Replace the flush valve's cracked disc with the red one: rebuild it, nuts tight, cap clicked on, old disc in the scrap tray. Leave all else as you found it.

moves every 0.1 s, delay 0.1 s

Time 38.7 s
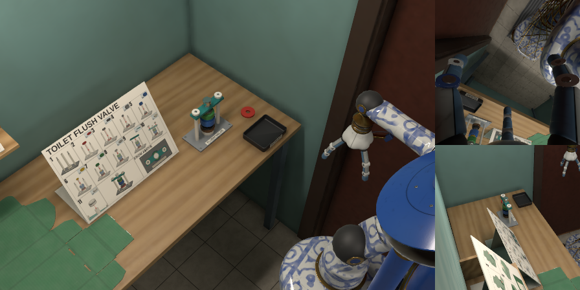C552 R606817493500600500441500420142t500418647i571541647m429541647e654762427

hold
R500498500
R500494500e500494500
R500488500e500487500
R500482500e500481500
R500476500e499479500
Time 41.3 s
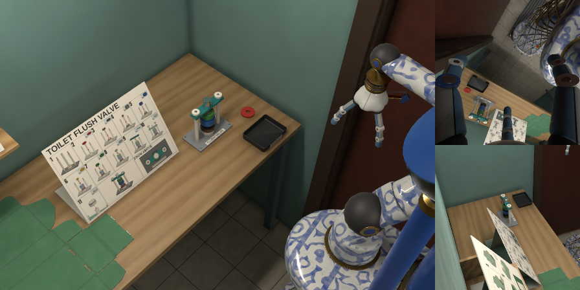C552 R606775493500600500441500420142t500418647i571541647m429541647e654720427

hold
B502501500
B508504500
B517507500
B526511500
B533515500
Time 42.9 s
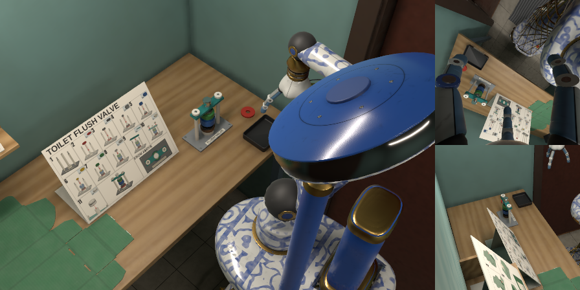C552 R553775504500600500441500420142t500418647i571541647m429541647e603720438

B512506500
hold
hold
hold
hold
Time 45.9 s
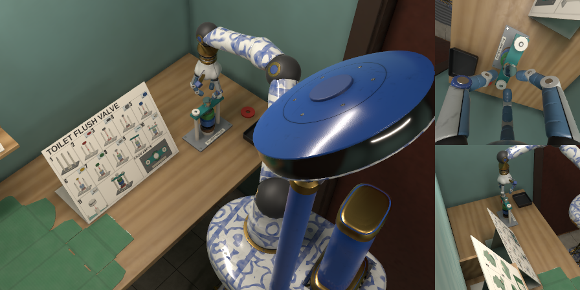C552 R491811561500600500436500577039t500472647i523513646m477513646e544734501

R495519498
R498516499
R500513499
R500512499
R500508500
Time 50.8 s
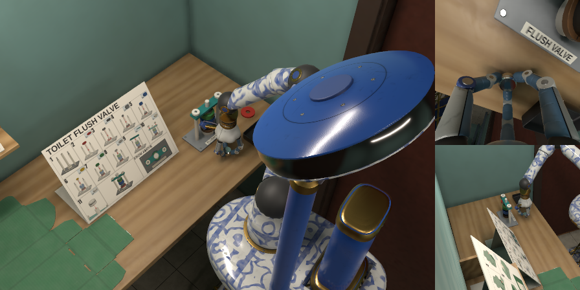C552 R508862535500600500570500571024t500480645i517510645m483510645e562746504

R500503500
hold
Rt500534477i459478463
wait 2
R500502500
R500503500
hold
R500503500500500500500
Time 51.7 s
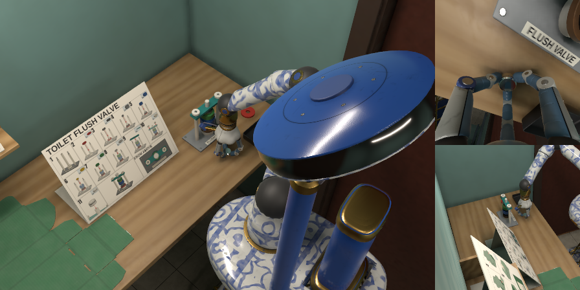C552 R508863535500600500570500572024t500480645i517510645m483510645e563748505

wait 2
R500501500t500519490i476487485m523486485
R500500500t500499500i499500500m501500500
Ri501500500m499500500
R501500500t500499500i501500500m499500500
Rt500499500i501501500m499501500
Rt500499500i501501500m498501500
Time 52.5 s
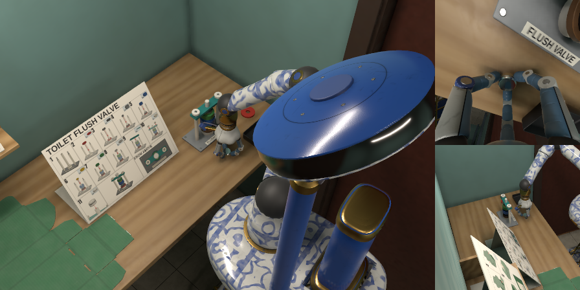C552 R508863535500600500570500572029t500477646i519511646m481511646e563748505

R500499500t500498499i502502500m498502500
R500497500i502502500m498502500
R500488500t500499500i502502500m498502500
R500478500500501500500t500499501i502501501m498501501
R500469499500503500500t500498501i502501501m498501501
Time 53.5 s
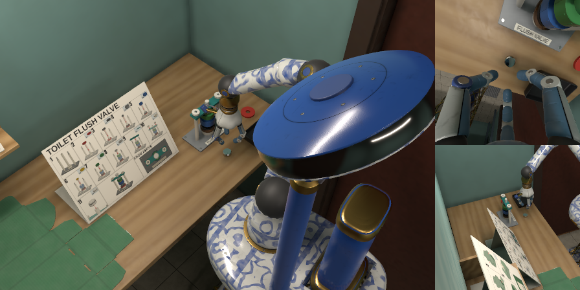C552 R509836532500600501580499561039t500473646i523514646m476514647e565732495

R503448483499516500500
R503448482499516500500
R503449480499515500500e500472461
R503452478499513500500e500475461
R503465480499509500500
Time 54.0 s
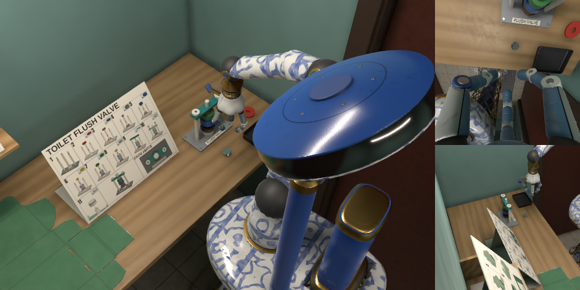C552 R510809522500600501593500537039t500473646i524514646m476514647e566714475

R502480484499506499500
R501492491
R501497497499501500500
hold
R500500500
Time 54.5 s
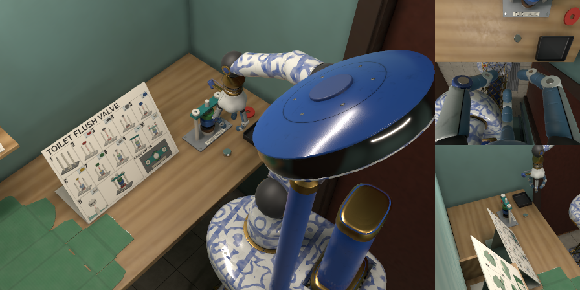C552 R511801516500600501595500530039t500473646i524514646m476514647e565708464

hold
hold
R500499500
R500495502501502500500
R500488506503505501500
R501479509506507501500
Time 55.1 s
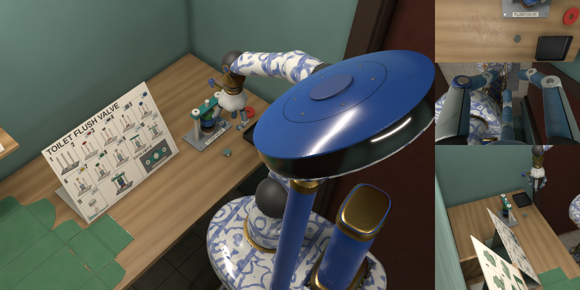C552 R511800517500600502596500528039t500473646i524514646m476514647e565708464

R501471512508510501500e495491480
R500464514509512501500
R498458515511514501500
R496455514512516501500
R492455512512517501500e472487469
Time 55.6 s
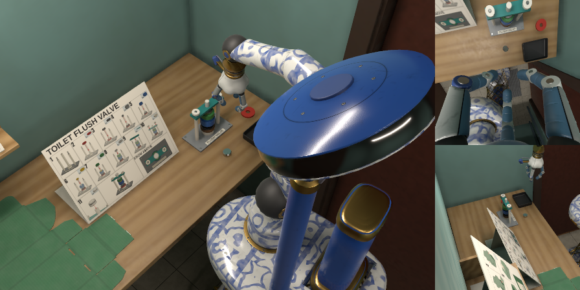C552 R511782524500598518600499508039t500473646i524514646m476514647e561703452

R488457512512517500500e464488471
R483463511511517499500e456491476
R478473511509517499500e452494484
R473485513507517499500
R470499515504516500500e449503504
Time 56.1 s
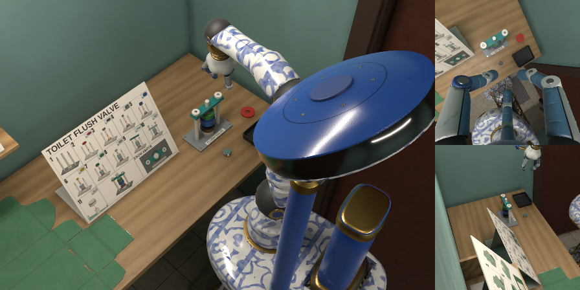C552 R502763530508593535597501477039t500473646i524514646m476514647e542697439

R469512517501516501500e452507515
R472524520498516502500e457511525
R474534521496515503500e463514533
R478542521493514504500e471517538
R483547519492514506500e479518542
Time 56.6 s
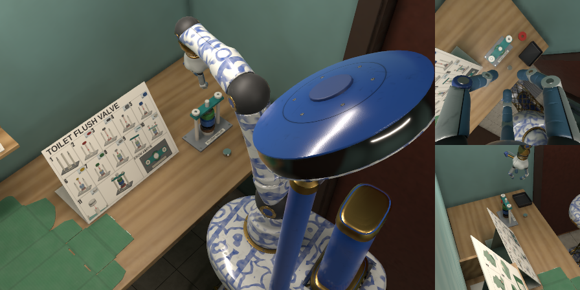C552 R487774540515595529587501450039t500473646i524514646m476514647e517702448

R487547518491514507500e487519542
R490544515491514508500e495519540
R492540513491513509500e501518537
R495534511492512509500e504516532
R497527508493510508500e506514527
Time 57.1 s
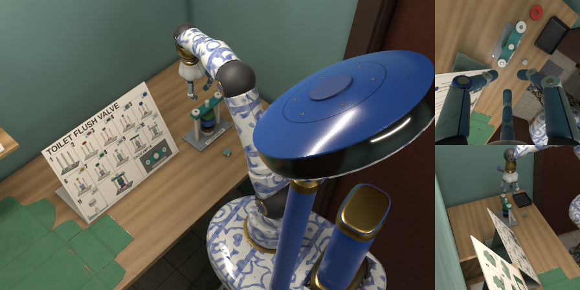C552 R481798548508599509571500430039t500473646i524514646m476514647e511712470

R498521505494508506500e507511520
R498514504496505505500e506508514
R499507502498503503500e504504508
R500502501
hold
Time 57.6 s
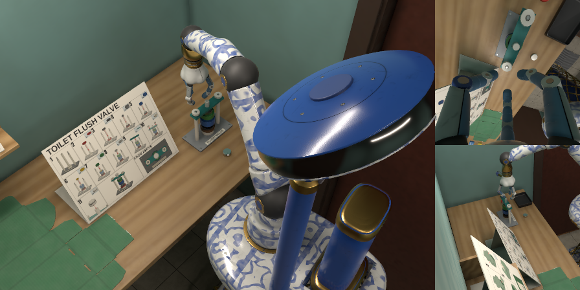C552 R480806550500600500563500422039t500473646i524514646m476514647e513718480

hold
hold
R500511499
R499524498
R498529498500501500500
R498524498500501500500
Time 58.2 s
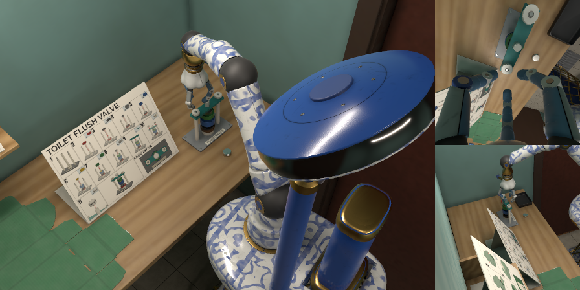C552 R480813550500600500563500422039t500473646i524514646m476514647e513719481

R500514498
hold
R500500500
hold
hold
hold
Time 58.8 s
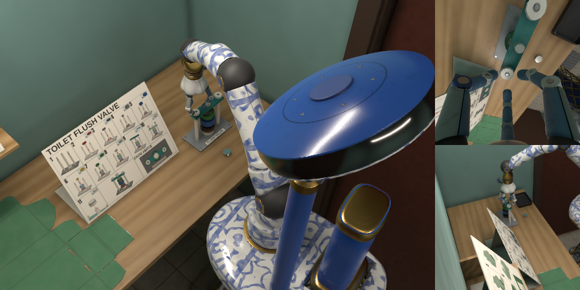C552 R479818549500600500562500422039t500473646i524514646m476514647e511720483

R500507501
R500514501e492506502
R500516501e491506502
R500513500
R501511500
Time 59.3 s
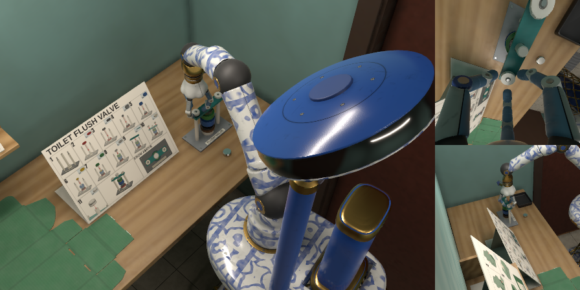C552 R479823549500600500562500422039t500473646i524514646m476514647e509722483

R501509500
R500506500
hold
Ri501500501
hold
Ri501500502
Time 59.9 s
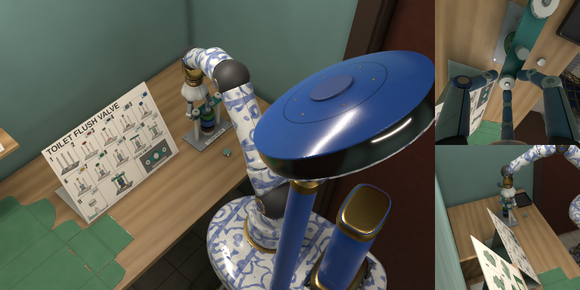C552 R479826549501600500562500422039t500473646i524514645m476514647e508723484

R499500500
R499498500
R500498500
hold
hold
Ri500500499
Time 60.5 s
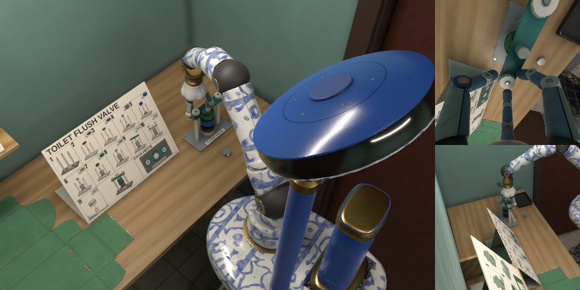C552 R479825549500600500562500422040t500473646i525514647m476514647e508723484

Rt500502500i496498499m502499500
R500500500500499500500t500505500i494497499m504498500
R500500500500498500500m504498500
R500500500500498500500t500505500i496498500m504498500
R500499500500497500500t500505500i496498500m504498500
R500499500500497500500t500502499i497499499m503498499
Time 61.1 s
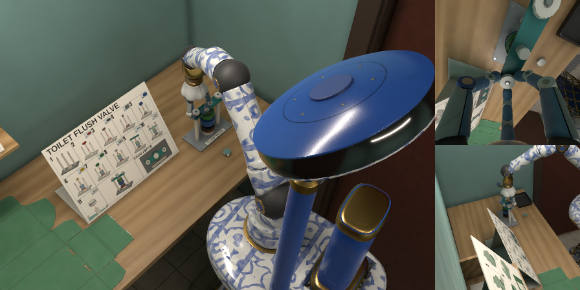C552 R479825549500600500564500423028t500479646i519511646m480511647e508723484

R500500500500497500500t500509496i489493494m512493494
R500500500500497500500t500515493i482489490m518489490
R500499500500494500500t500515493i481488489m519489489
R500499500500477500500
R499499500500458500500m518491490
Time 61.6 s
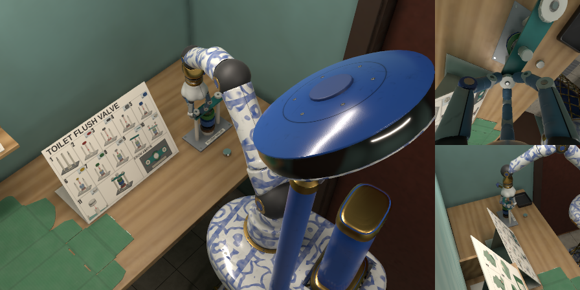C552 R479825549500600500572500430022t500481646i516510645m483509645e509723484

R499499500499448500500t500515492i481488488m520490488
R499499500499446500500t500518491i478486486m522488486
R500499500500446501500t500519490i476485484m525486484e515500507
R500499499500446501500t500520489i475484482m526485482
R500499500500446500500
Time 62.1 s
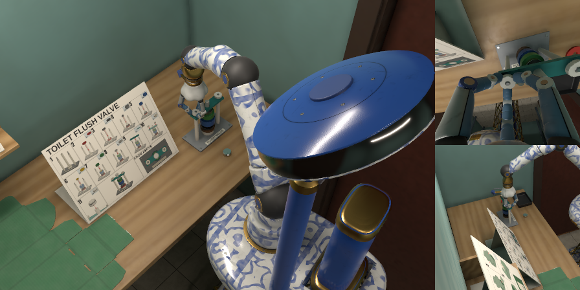C552 R479825549500600500600500507021t500482645i516510645m484509645e514723487

R499500500499446500500m526486483
R499499500499446501500e515503509
R499499500499446501500
R499500500500445500500
R499500500500445500500
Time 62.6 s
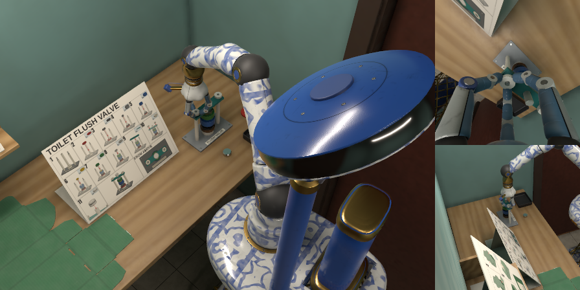C552 R479825549500600500540500592021t500482645i516510645m484509645e521724491

R499500500499446500500
R499500500499447500500e515506508
R499500500499447501500
R499500500499446501500
R498500500500445500500
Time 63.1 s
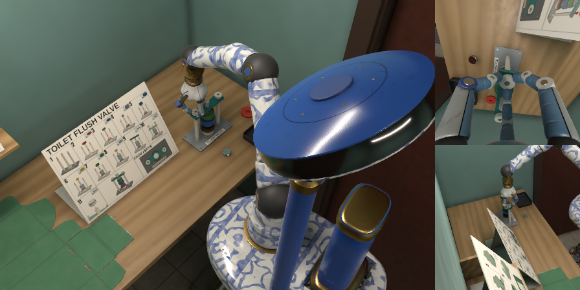C552 R480825549500600500447500584021t500482645i516509645m484509645e528727494

R498500500500446500500
R498500499499446500500i476485484
R498500499499446500500e514510509
R498500500499446500500
R498500500499446501500
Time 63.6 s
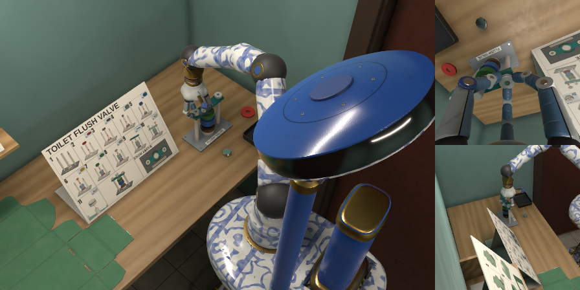C552 R480825550501600500400501502021t500481645i516508645m484509645e534730498

R498500499500446501500
R498500499500446500500i474486483m523487484
R498500499500446500500e510512508
R498500499499449500500
R499500499499467500500
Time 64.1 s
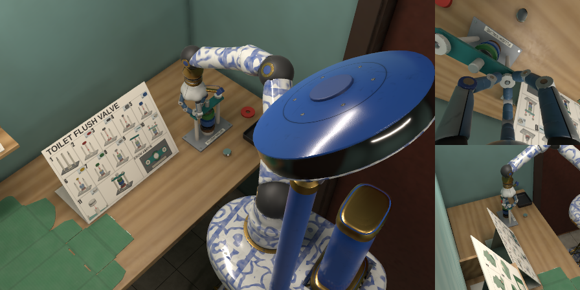C552 R479825550500600500443500418021t500481645i518507645m486509645e539735502

R498500500500488500500i473487483m522485485
hold
hold
R500499499t500511495i485493492m512492493
R501497500500503500500t500499500i500499500m501500500
R501497500500504500500i501500500m500501500
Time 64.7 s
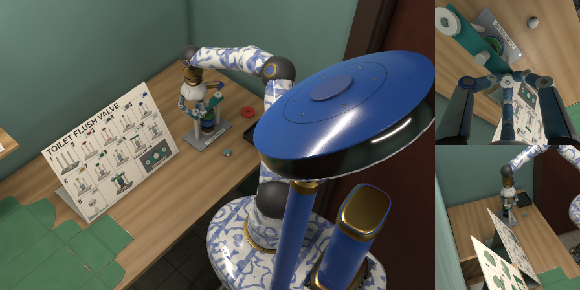C552 R480825550500600500460500408021t500481645i518508646m485509645e541737503

R500498500500507500500t500499500i501501500m499500500
R500499499500524500500t500498499i501501499m499500499
R500500499500543500500i501501499m498500499
R500500499500553500500t500497500i503502500m497501499e492491494
R501499500500555500500i502501500
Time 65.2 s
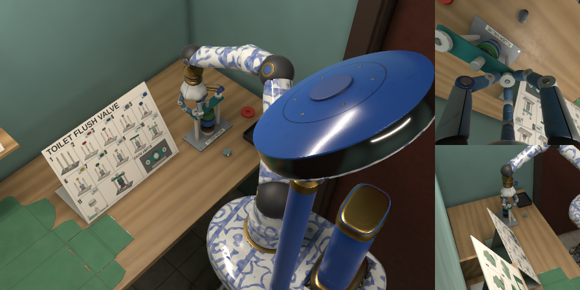C552 R480825549500600500431500428028t500477645i520509646m483511645e539734501

R500500500500554500500i502502501m497501501
R500500500500554500500t500498501i501502501m497501502
R500500500500555500500t500498501i501503501m497501502
R500499500500555500500e490493494
R500499500500554500500t500499500m498501500
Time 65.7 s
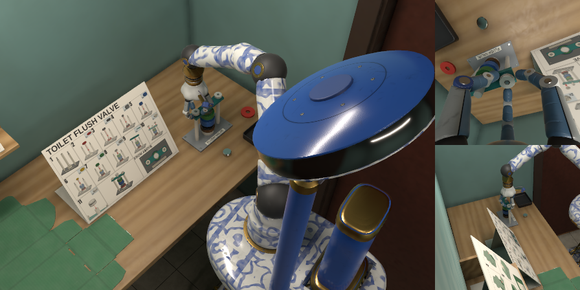C552 R480825549500600500402500519035t500475646i523512647m479513646e533729497

R501500500500554499500t500499500
R500500500501554499500
R500499500501555500500
R500499500500555500500e490495494
R500499500500554500500
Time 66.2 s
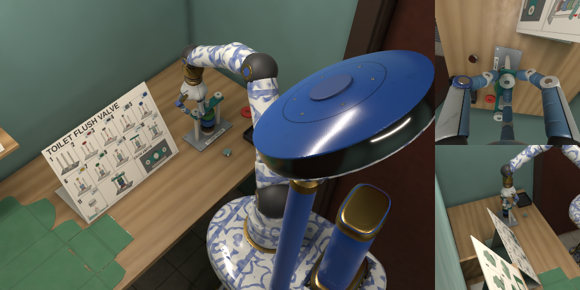C552 R479824549500600500463500593038t500473646i523513647m477514647e527726493

R500500500500554500500
R500500500501554500500
R500500500501554499500e489497494
R500500500500554499500
R500500500500555500500
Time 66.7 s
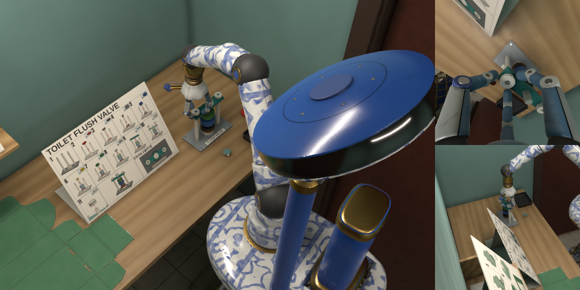C552 R479824549500600500557500582038t500473646i523513647m477514647e521724490

R500499500501555500500
R500499499501555500500
R500500500500554500500
R500500500500554500500e489501495
R500500500500555499500
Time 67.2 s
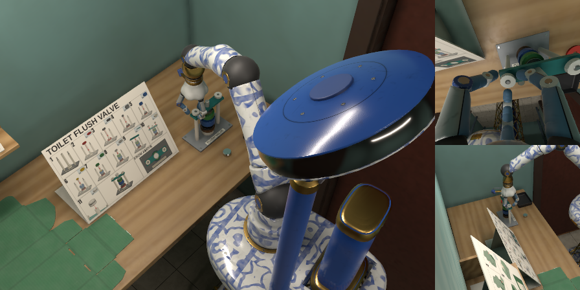C552 R479824549500600500600500497038t500473646i523513647m477514647e514723487

R500501499500555499500
R500501500501550499500
R500501500501532500500
R500500500500512500500
hold
